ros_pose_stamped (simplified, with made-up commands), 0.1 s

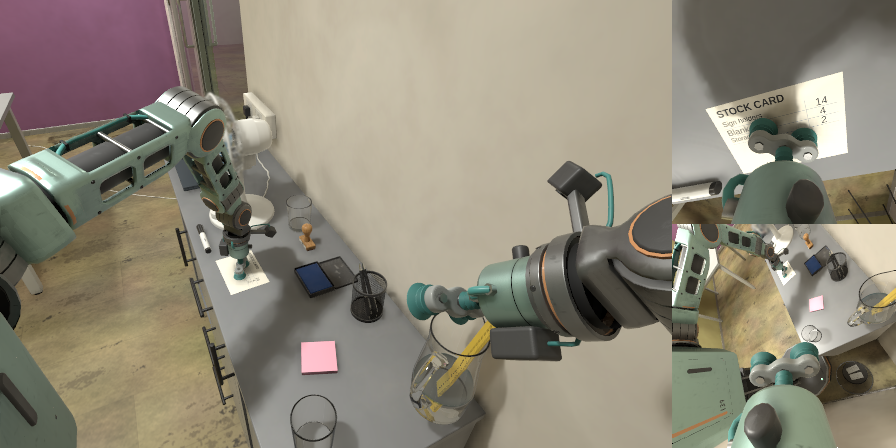R 486 -40 1277, -22 67 -71, 89 -15 -42, 40. L 433 599 805, -1 0 -100, -47 -88 1, 40. Camera 282 -209 1541, 39 71 -59, 89 -46 3
right_pose: {position: {x: 0.4865, y: -0.0398, z: 1.2774}, orientation: {x: -0.751, y: -0.538, z: -0.116, w: 0.365}}
right_gripper: {position: 0.0400}
left_pose: {position: {x: 0.4329, y: 0.5990, z: 0.8051}, orientation: {x: 0.970, y: -0.241, z: -0.004, w: 0.001}}
left_gripper: {position: 0.0400}

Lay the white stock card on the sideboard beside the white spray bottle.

right_pose: {position: {x: 0.4862, y: -0.0399, z: 1.2774}, orientation: {x: -0.750, y: -0.538, z: -0.116, w: 0.365}}
left_pose: {position: {x: 0.4325, y: 0.5991, z: 0.7991}, orientation: {x: 0.970, y: -0.241, z: -0.005, w: 0.002}}
